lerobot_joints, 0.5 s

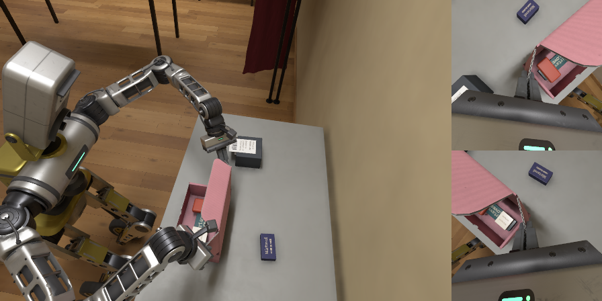R joints 75 39 -50 91 -101 92 -7, 544 -159 198, 31 35 -88, 78 -62 3, 2. L joints 111 43 -103 90 -73 63 -9, 548 145 197, 31 -36 -88, -80 -60 -3, 2. Torso joints 319. Base. Camera 620 -439 977, -8 64 -77, 99 16 3
{"right_j1.pos": 75.0, "right_j2.pos": 38.9, "right_j3.pos": -50.3, "right_j4.pos": 91.3, "right_j5.pos": -101.1, "right_j6.pos": 91.6, "right_j7.pos": -6.5, "right_grip.pos": 2, "left_j1.pos": 110.7, "left_j2.pos": 43.1, "left_j3.pos": -103.2, "left_j4.pos": 89.9, "left_j5.pos": -72.7, "left_j6.pos": 63.0, "left_j7.pos": -8.6, "left_grip.pos": 2, "t1.pos": 318.9, "forward.pos": 0.0, "left.pos": 0.0, "turn_left.pos": 0.0}

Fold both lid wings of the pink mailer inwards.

{"right_j1.pos": 75.3, "right_j2.pos": 38.1, "right_j3.pos": -53.7, "right_j4.pos": 102.5, "right_j5.pos": -112.5, "right_j6.pos": 94.6, "right_j7.pos": 23.8, "right_grip.pos": 0, "left_j1.pos": 117.2, "left_j2.pos": 40.9, "left_j3.pos": -109.7, "left_j4.pos": 100.9, "left_j5.pos": -85.8, "left_j6.pos": 61.2, "left_j7.pos": 28.1, "left_grip.pos": 0, "t1.pos": 318.6, "forward.pos": 0.0, "left.pos": 0.0, "turn_left.pos": 0.0}
